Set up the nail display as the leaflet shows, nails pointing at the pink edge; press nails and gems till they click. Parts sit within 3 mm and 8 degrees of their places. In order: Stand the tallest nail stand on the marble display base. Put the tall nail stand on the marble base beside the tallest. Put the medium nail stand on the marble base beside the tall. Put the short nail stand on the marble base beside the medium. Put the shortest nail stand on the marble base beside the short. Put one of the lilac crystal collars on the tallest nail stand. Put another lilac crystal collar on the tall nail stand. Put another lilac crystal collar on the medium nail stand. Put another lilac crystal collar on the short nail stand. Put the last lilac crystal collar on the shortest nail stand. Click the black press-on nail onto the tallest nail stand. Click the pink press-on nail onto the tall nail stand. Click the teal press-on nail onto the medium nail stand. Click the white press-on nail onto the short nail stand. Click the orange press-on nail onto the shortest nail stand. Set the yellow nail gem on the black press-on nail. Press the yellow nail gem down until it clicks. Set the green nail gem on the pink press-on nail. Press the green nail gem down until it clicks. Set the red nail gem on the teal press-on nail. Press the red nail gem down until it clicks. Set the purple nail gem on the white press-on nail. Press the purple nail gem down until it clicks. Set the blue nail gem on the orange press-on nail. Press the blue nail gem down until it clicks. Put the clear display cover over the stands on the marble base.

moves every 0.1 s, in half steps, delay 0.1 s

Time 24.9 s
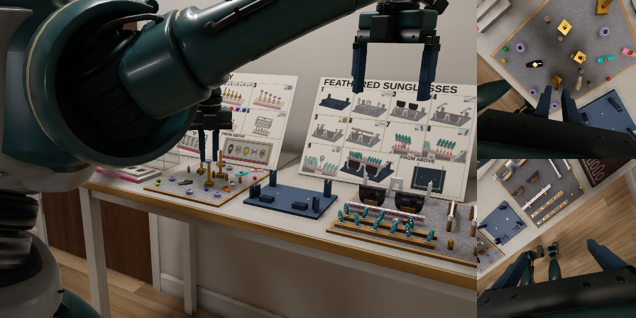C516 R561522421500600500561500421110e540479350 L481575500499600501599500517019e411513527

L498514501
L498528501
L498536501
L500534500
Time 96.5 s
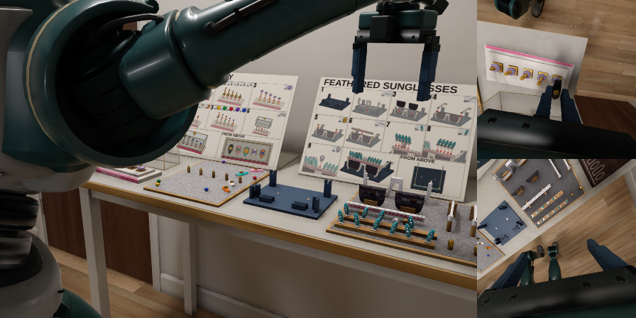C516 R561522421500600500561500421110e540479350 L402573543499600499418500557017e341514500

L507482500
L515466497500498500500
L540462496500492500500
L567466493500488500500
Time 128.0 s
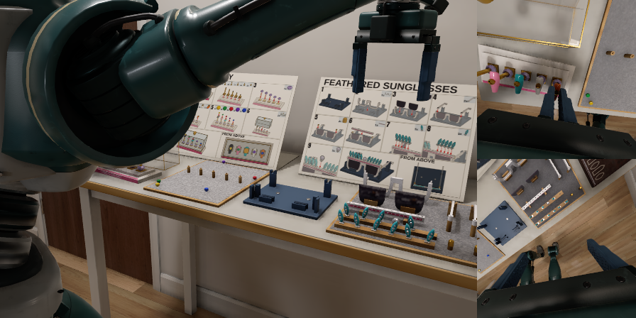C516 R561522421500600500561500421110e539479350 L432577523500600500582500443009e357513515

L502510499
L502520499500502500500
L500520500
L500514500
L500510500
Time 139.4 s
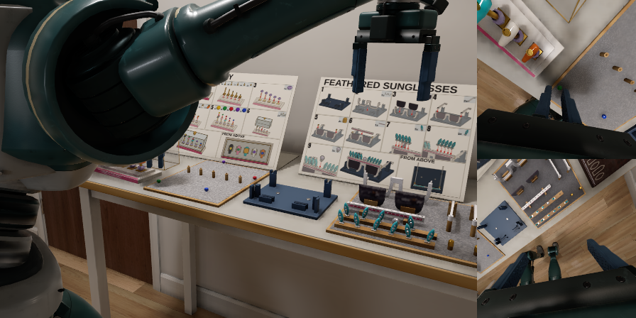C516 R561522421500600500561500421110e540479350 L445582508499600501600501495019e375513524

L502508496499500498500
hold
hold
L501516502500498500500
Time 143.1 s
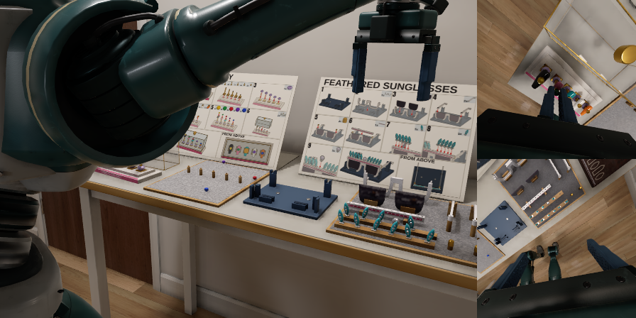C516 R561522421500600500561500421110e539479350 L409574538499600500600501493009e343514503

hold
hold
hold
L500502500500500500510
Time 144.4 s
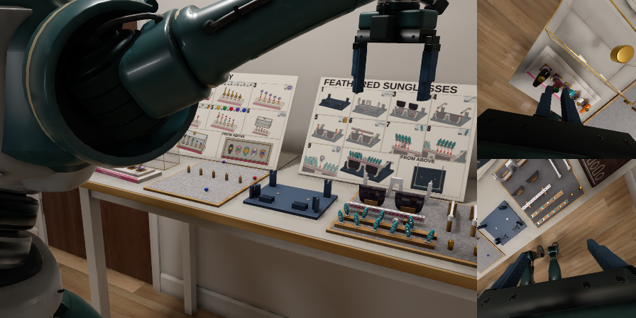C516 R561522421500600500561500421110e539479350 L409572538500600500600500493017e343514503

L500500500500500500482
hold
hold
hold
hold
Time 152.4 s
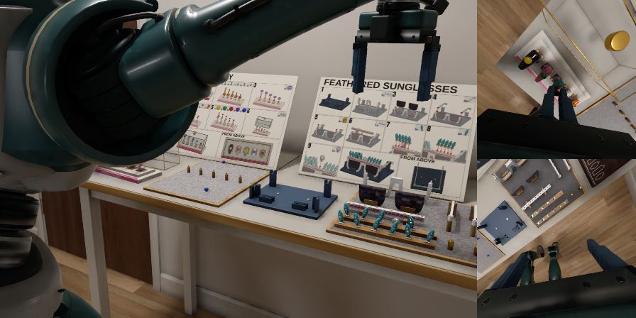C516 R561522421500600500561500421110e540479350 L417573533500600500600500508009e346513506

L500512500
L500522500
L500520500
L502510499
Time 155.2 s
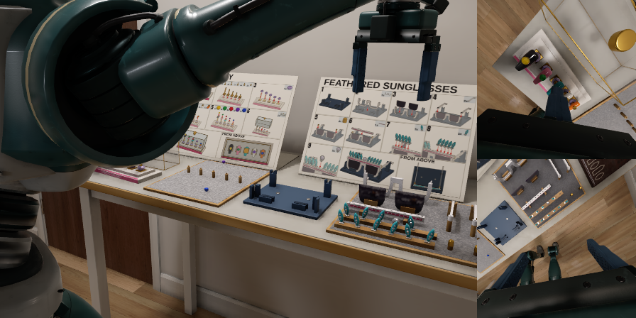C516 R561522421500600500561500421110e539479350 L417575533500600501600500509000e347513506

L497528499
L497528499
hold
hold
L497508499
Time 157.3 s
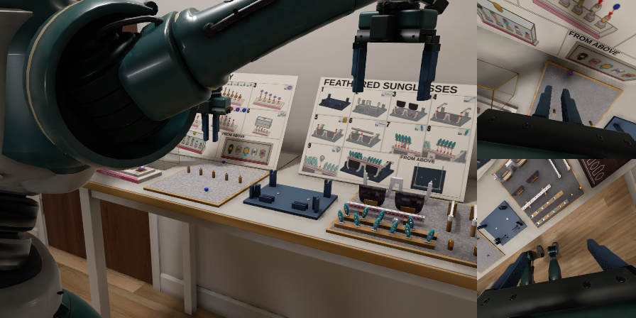C516 R561522421500600500561500421110e539479350 L481575548499600500593501462019e410511527

L527552509
L508530505
L501512502
hold
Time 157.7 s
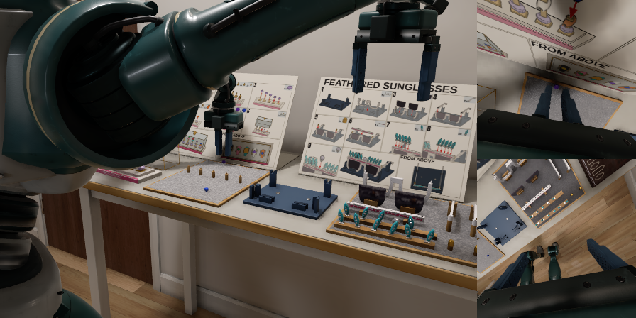C516 R561522421500600500561500421110e539479350 L488585550499600501590501457019e419516525

hold
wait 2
L500498500
hold
hold
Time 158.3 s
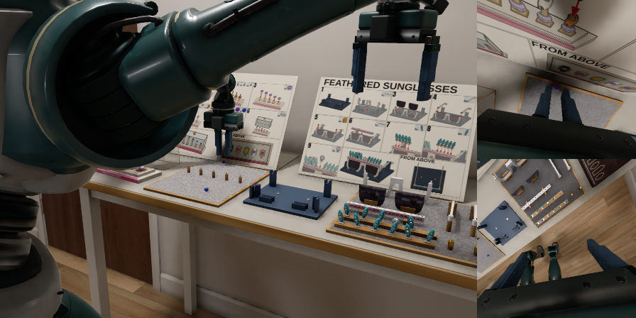C516 R561522421500600500561500421110e539479350 L488585550499600501590501457019e418516526

hold
L500516500
L500530500
L500532500
L500520500
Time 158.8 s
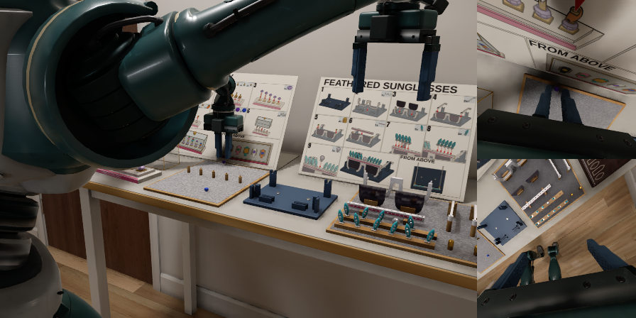C516 R561522421500600500561500421110e539479350 L488588550499600501590501457019e419517525

L500510500
hold
hold
L500500500500502500481
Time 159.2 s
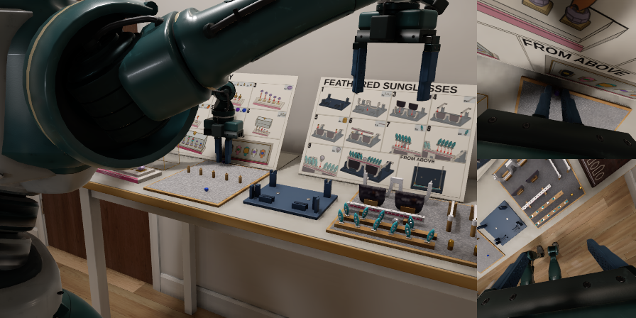C516 R561522421500600500561500421110e539479350 L488591550499600501591501457019e419519525

hold
hold
hold
L500496500
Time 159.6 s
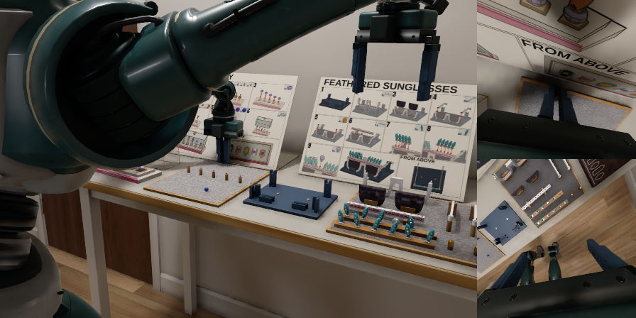C516 R561522421500600500561500421110e539479350 L488591550499600501590501457009e419519525

L497478499
L491456497
L469436489
L445428481
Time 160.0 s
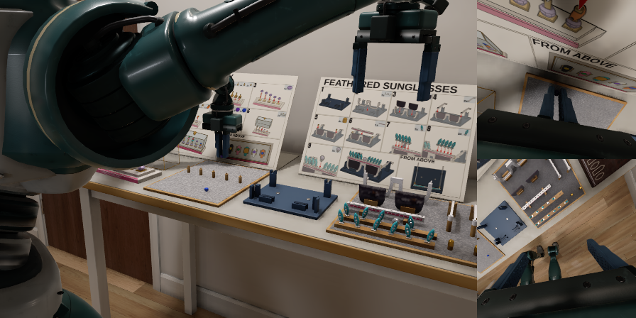C516 R561522421500600500561500421110e539479350 L487585550499600501590501457009e418517526

L422432475
L408444469498498501500
L402456466e394480497
L400466463e395484489
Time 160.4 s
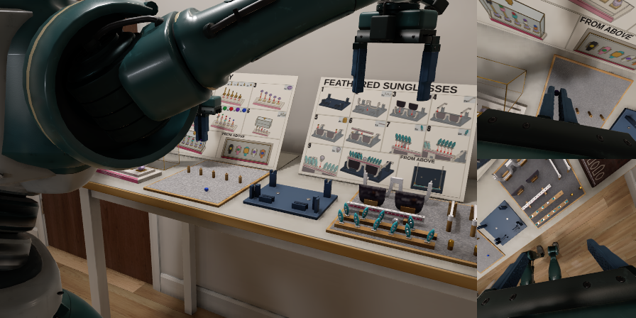C516 R561522421500600500561500421110e539479350 L472573545500600502590501457009e399511528

L397474462
L393484464
L393490464
L392500462
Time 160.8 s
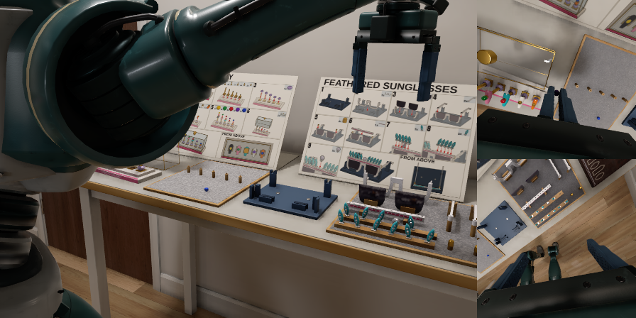C516 R561522421500600500561500421110e539479350 L448566536500600501591501458009e377509524

L398512464
L407526467
L432538475
L461540487
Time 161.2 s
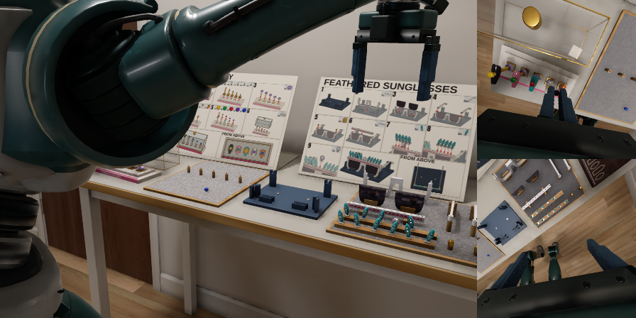C516 R561522421500600500561500421110e539479350 L428570529500600501591501458009e356512514

L482526495
hold
hold
hold
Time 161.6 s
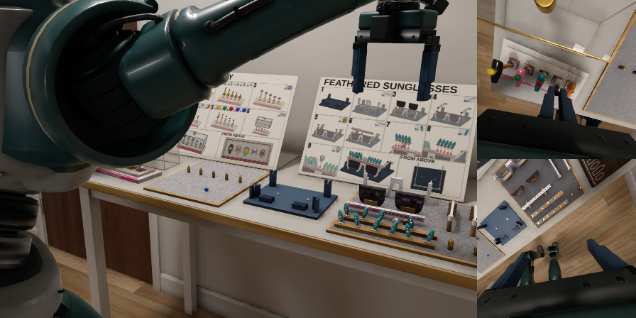C516 R561522421500600500561500421110e539479350 L424574528499600501591501458009e351513511

L502512499
L500524500
L501522502
L501512502
L500508500
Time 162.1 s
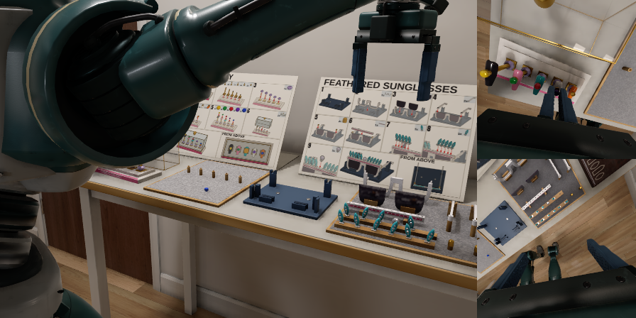C516 R561522421500600500561500421110e539479350 L424578528499600501591501458009e352513511

L499506498
L500504500
hold
hold
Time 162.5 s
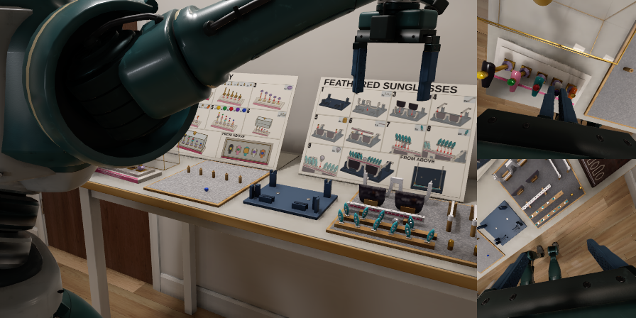C516 R561522421500600500561500421110e539479350 L424579528499600501591501458009e352513511

L500502500500498500510
L500502500500498500508
hold
hold
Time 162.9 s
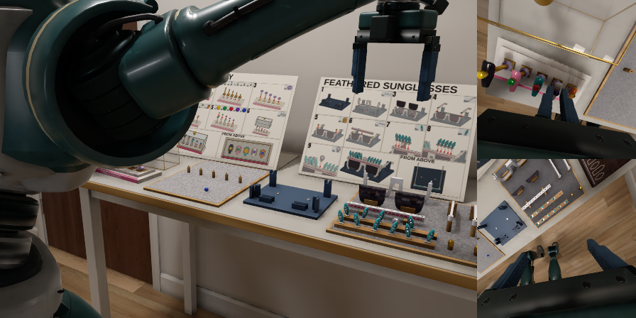C516 R561522421500600500561500421110e539479350 L424579528499600501591501458017e352513511

L500498500
L500488500
L500480500
L499484498
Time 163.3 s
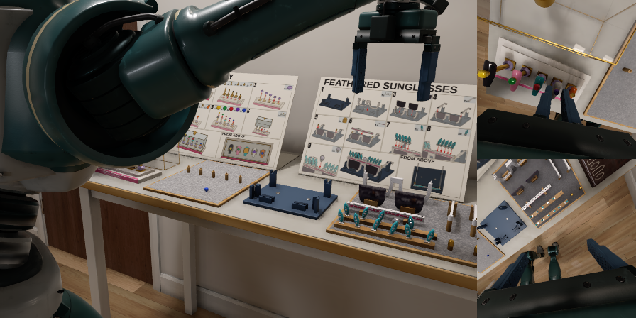C516 R561522421500600500561500421110e539479350 L424577528499600501591501458017e352513511

hold
hold
L500502500500500500482
hold
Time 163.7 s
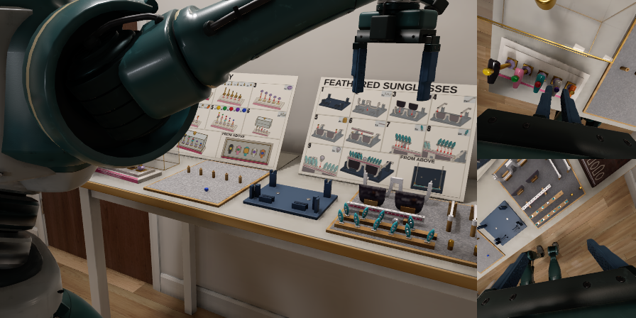C516 R561522421500600500561500421110e539479350 L424576528499600501591501458017e351513511

L500500500
hold
hold
L501506502
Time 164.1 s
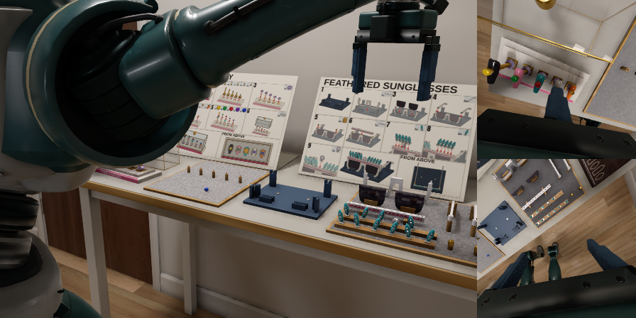C516 R561522421500600500561500421110e539479350 L424576528499600501591501458000e351513511

L501514502
L500516500
L499518498
L497524499
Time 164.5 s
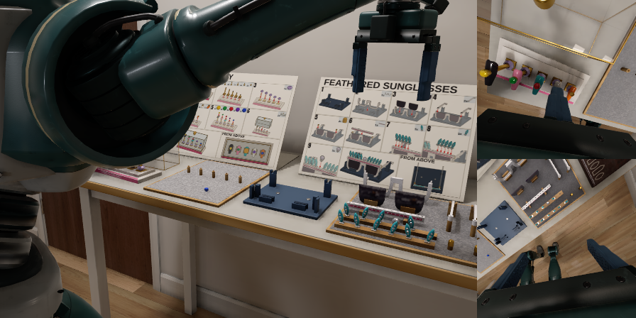C516 R561522421500600500561500421110e539479350 L424577528500600501591501458000e352513511

L497526499
L497526499
hold
hold
L497506499
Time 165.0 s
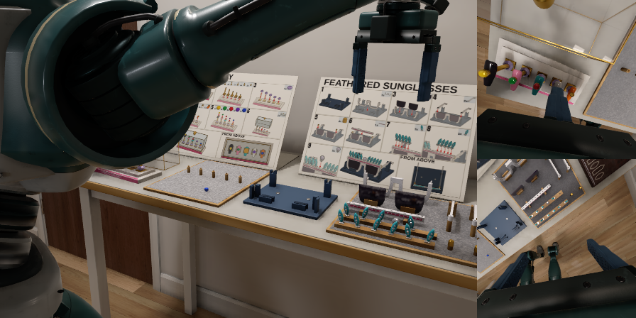C516 R561522421500600501561500421110e539479350 L425577528500600502591501458000e352513511

L502488496
L522474483
L546466468500502500519
L569476455
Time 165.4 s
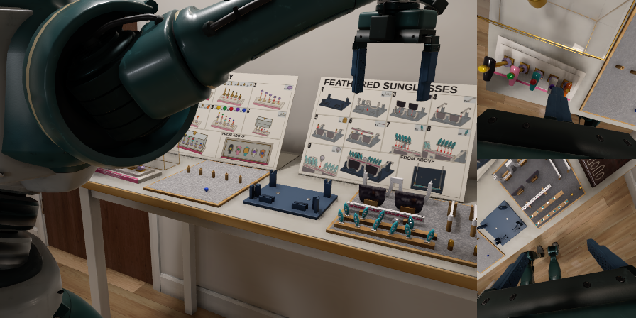C516 R561522421500600500561500421110e539479350 L427574526499600501591501458000e353513512

L584490446
Re500498500 L588500441e590486547
L590506440
L590510440
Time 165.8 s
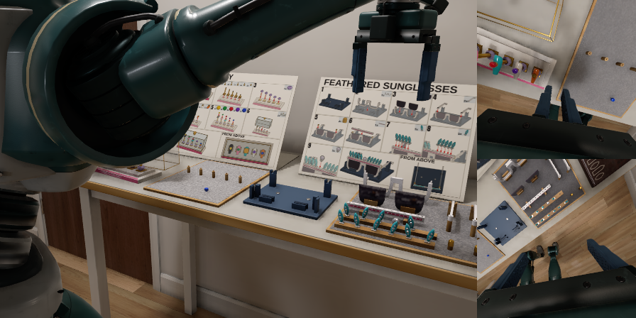C516 R561522421500600500561500421110e539479350 L445572514499600501591501458019e368511521

L590516440
L590520440
L586524442e609502510
L585532443e611506502
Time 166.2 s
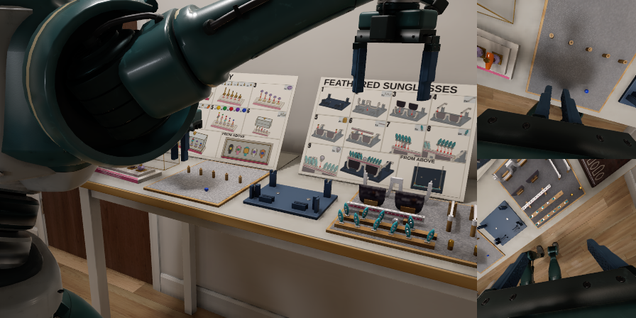C516 R561522421500600500561500421110e539479350 L464576501499600501591501458019e392511527

L579536449e602510496
L557538463
L534538478
L513524491
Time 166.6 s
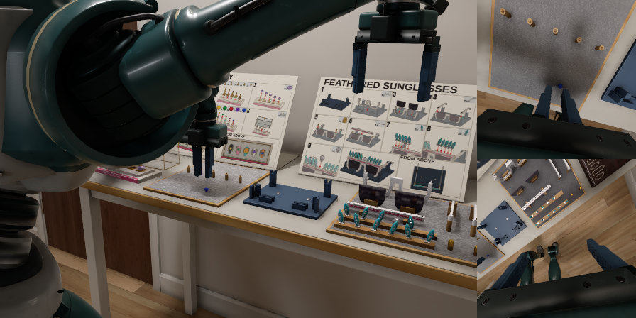C516 R561522421500600500561500421110e539479350 L479583492499600501591501458019e413512527

L503508498
hold
hold
L500516500
L500530500
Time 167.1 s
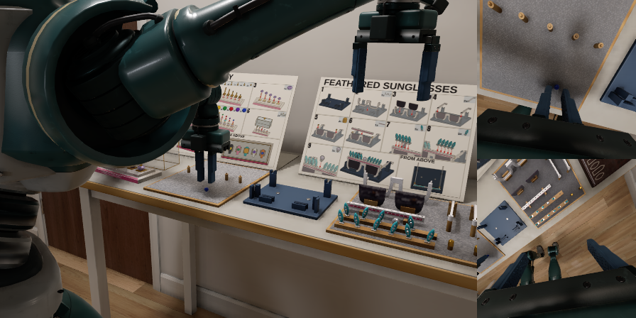C516 R561522421500600500561500421110e539479350 L480585491500600501591501458019e416514526

L500530500
L501518502
L500510500
hold
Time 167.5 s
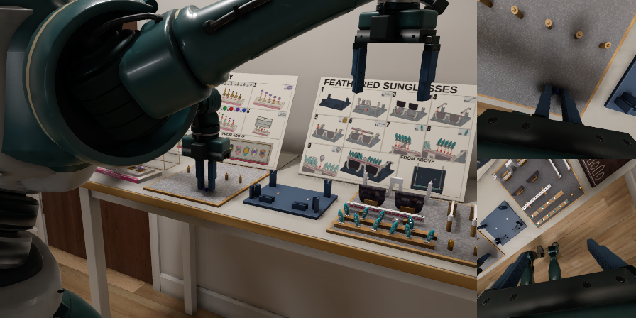C516 R561522421500600500561500421110e539479350 L480591491500600501591501457019e416517526

L500502500
L500500500500500500481
hold
L500500500
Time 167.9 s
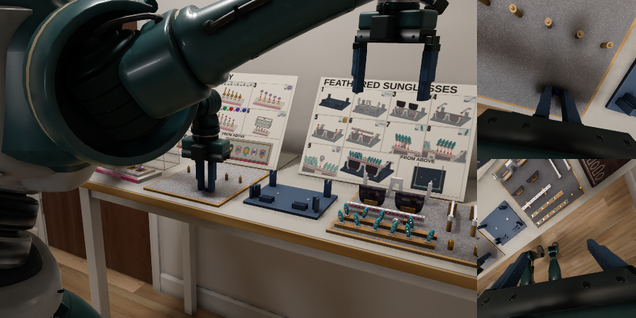C516 R561522421500600500561500421110e539479350 L480591491500600501590501457014e416517526

hold
L498498501
L493484504
L483466511
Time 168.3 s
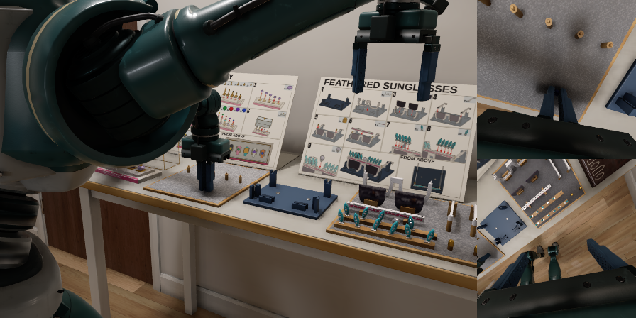C516 R561522421500600500561500421110e539479350 L480591491500600501590501457009e416517526

L461456525
L441454541
L426458551
L419464552
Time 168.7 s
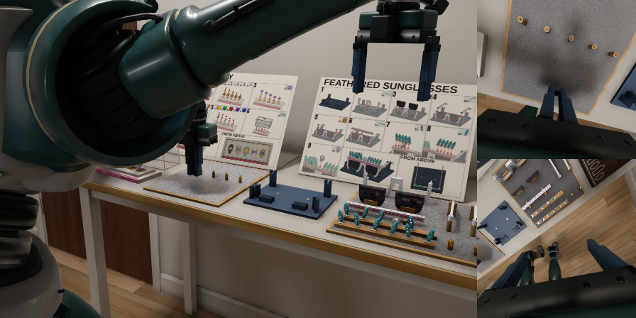C516 R561522421500600500561500421110e539479350 L470582498500600501591500458009e405513528

L418470553
L415474557
L415480557
L413484556
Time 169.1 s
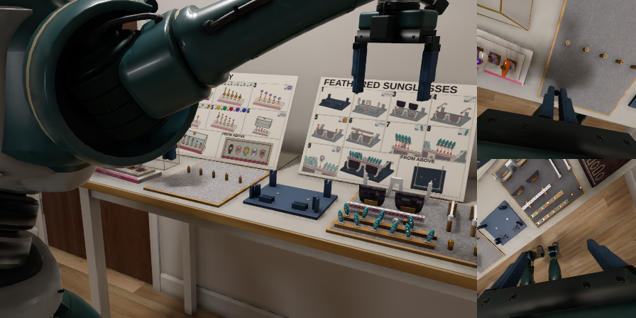C516 R561522421500600500561500421110e539479350 L455576508500600501591500458009e382511526

L414490555
L421500551
L441512541
L464520526
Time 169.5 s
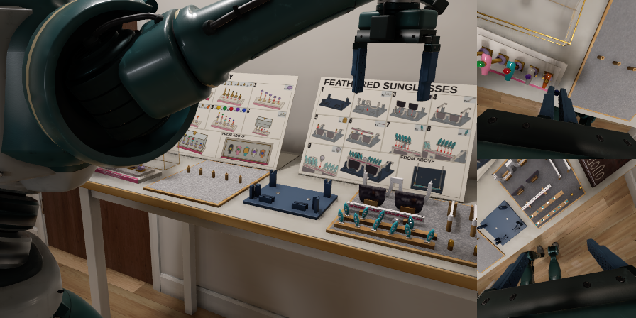C516 R561522421500600500561500421110e539479350 L435574521500600501591500458009e362512518

L483516511
L495506503
hold
hold
L502512499
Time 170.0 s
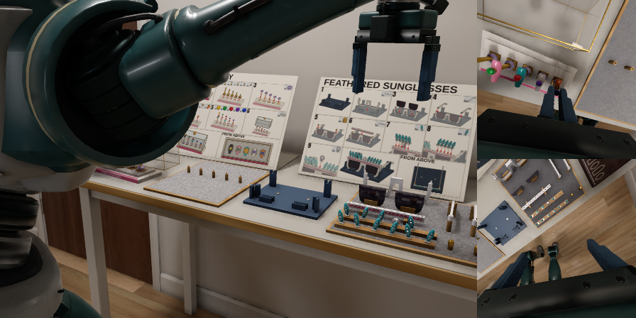C516 R561522421500600500561500421110e539479350 L431577523499600501591501457009e357513515

L502522499
L500520500
L500512500
L500508500
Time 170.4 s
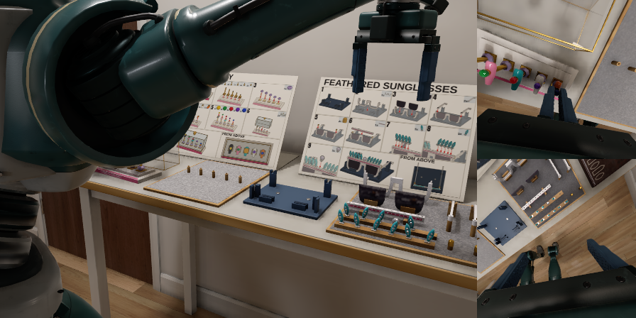C516 R561522421500600500561500421110e539479350 L432580523499600501591501458009e358513515

L500506500
L500504500
hold
hold
L500502500500500500510
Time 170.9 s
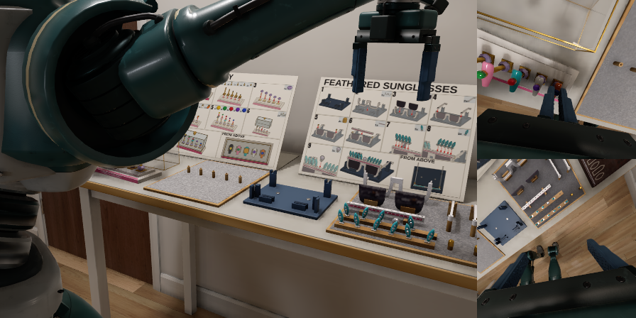C516 R561522421500600500561500421110e539479350 L432581523499600501591501458009e358513516

L500502500500500500508
hold
hold
L500494500
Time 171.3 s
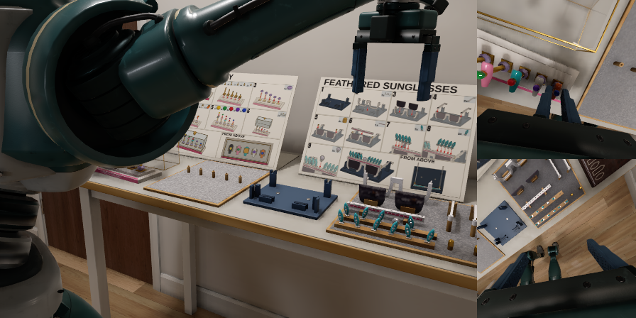C516 R561522421500600500561500421110e539479350 L432581523499600501591501458017e358513516

L500482500
L500480500500500500482
hold
hold
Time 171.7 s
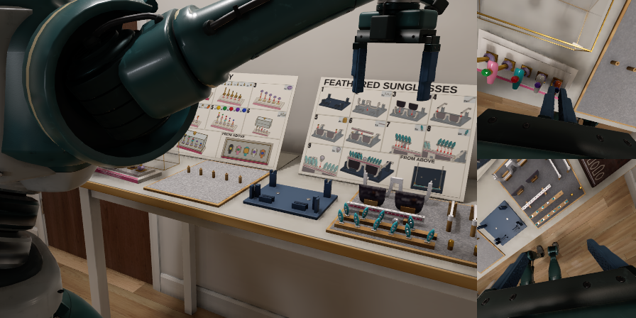C516 R561522421500600500561500421110e539479350 L432578523499600501591501458004e358513515

L500500500
L500504500
L500510500
L500514500
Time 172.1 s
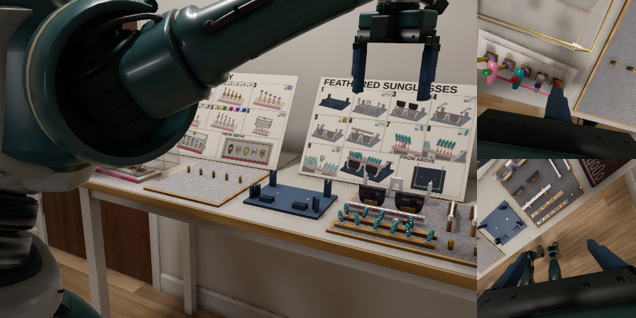C516 R561522421500600500561500421110e539479350 L432579523499600501591501458000e358513515

L500516500
L500520500
L498524501
L498526501
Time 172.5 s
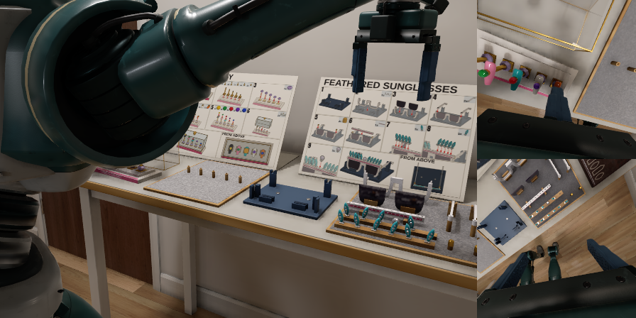C516 R561522421500600500561500421110e539479350 L432580523500600501591501458000e358513515

hold
hold
L497508499
L497488502
L497466514498496501500
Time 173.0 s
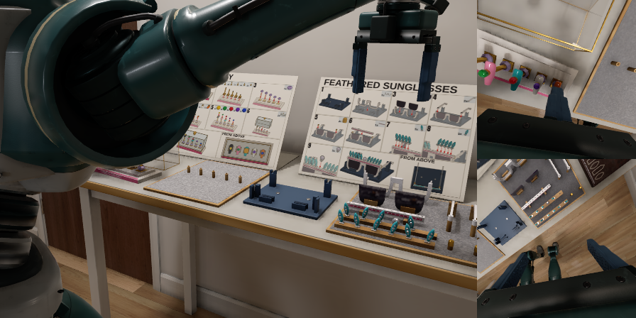C516 R561522421500600500561500421110e539479350 L432580523499600501591501458000e358513515

L497446528499492498500
L494442554499488498500
L492446576500484500535
L491452589501480502500
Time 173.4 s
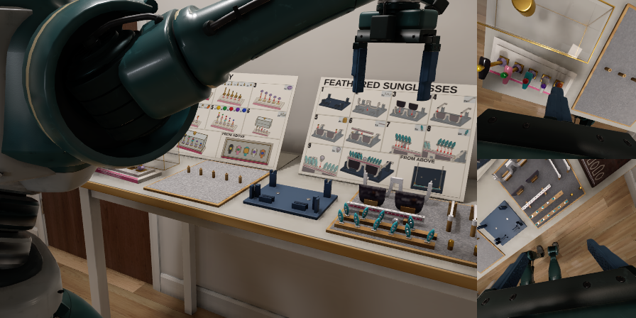C516 R561522421500600500561500421110e539479350 L431570529500600500593500462000e357512515

L489460590500480500500
L489470590500480500500
L491478585501482502500
L492494565501486502500
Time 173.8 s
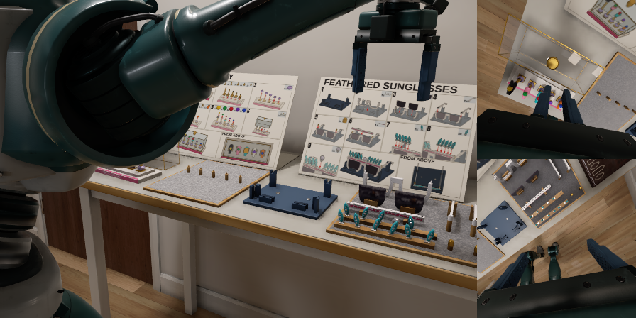C516 R561522421500600500561500421110e539479350 L429561548500600499597500476026e360511517

L496508541502492499500
L497510521502496499500e504494502
Re503504501
hold
